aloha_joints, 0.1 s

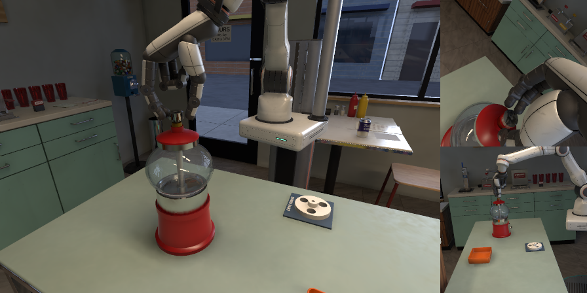R joints -20 24 79 -63 86 65, 700 105 331, 1 1 -100, 52 -86 -1, 38, tips 21 37 177, 34 96 178, 9 96 178, -14 57 94, -30 56 84. Torso joints 589. Base. Camera 1019 505 450, -70 -61 -38, -65 76 -1
[-0.357, 0.413, 1.383, -1.100, 1.509, 1.128, 0.28, 0.021, 0.037, 0.177, 0.034, 0.096, 0.178, 0.009, 0.096, 0.178, -0.014, 0.057, 0.094, -0.030, 0.056, 0.084, 0.589, 0.000, 0.000, 0.000]

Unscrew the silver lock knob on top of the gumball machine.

[-0.372, 0.566, 1.158, -1.231, 1.878, 1.197, 0.28, 0.021, 0.036, 0.176, 0.034, 0.096, 0.178, 0.008, 0.095, 0.177, -0.014, 0.057, 0.094, -0.031, 0.056, 0.084, 0.589, 0.000, 0.000, 0.000]
